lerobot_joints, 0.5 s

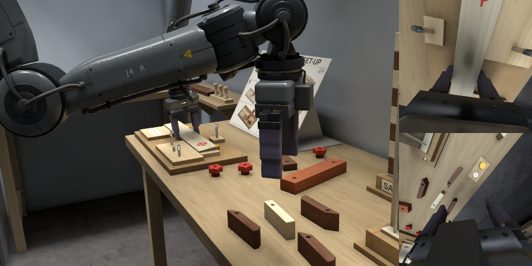R joints 12 -4 -27 97 6 -110 22, 452 -49 999, 0 0 -100, 0 -100 0, 94. L joints -12 88 -92 99 19 -14 -139, -15 566 840, 8 7 -99, -71 -70 -11, 56. Torso joints 756. Base. Camera 610 -675 1222, -41 87 -27, 91 41 -6
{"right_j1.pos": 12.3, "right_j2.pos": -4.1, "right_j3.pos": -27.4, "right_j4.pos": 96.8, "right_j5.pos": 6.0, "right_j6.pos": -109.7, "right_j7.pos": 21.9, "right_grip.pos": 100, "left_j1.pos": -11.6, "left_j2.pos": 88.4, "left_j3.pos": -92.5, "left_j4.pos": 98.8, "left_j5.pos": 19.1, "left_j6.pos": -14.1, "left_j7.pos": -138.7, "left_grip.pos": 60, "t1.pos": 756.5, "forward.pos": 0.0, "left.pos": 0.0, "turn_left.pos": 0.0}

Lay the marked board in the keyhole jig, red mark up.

{"right_j1.pos": 12.2, "right_j2.pos": -4.1, "right_j3.pos": -27.4, "right_j4.pos": 96.9, "right_j5.pos": 6.0, "right_j6.pos": -109.7, "right_j7.pos": 21.9, "right_grip.pos": 100, "left_j1.pos": -9.5, "left_j2.pos": 88.1, "left_j3.pos": -90.6, "left_j4.pos": 96.1, "left_j5.pos": 10.4, "left_j6.pos": -8.1, "left_j7.pos": -136.7, "left_grip.pos": 50, "t1.pos": 756.5, "forward.pos": 0.0, "left.pos": 0.1, "turn_left.pos": 0.0}
